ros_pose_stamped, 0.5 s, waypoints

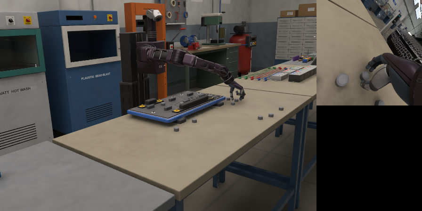R 675 -112 21, 0 0 -100, 90 44 0, 34, tips 13 17 104, 20 63 106, 5 63 105, -8 34 55, -18 33 50. Base. Camera 1048 -1898 468, -44 86 -26, 89 45 -3
pose: {position: {x: 0.6753, y: -0.1118, z: 0.0211}, orientation: {x: -0.531, y: -0.848, z: 0.001, w: 0.001}}
gripper: {position: 0.0337}
thumb: {thumb_x: 0.0125, thumb_y: 0.0167, thumb_z: 0.1045}
index: {index_x: 0.0202, index_y: 0.0631, index_z: 0.1055}
middle: {middle_x: 0.0053, middle_y: 0.0630, middle_z: 0.1052}
ring: {ring_x: -0.0084, ring_y: 0.0339, ring_z: 0.0550}
little: {little_x: -0.0182, little_y: 0.0329, little_z: 0.0497}
base: {forward: 0.0000, left: 0.0000, turn_left: 0.000}

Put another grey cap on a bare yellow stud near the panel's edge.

pose: {position: {x: 0.6751, y: -0.1117, z: 0.0140}, orientation: {x: -0.531, y: -0.847, z: 0.000, w: -0.002}}
gripper: {position: 0.0247}
thumb: {thumb_x: 0.0124, thumb_y: 0.0211, thumb_z: 0.1045}
index: {index_x: 0.0202, index_y: 0.0568, index_z: 0.1055}
middle: {middle_x: 0.0053, middle_y: 0.0579, middle_z: 0.1052}
ring: {ring_x: -0.0086, ring_y: 0.0339, ring_z: 0.0557}
little: {little_x: -0.0181, little_y: 0.0330, little_z: 0.0505}
base: {forward: 0.0001, left: 0.0001, turn_left: 0.000}
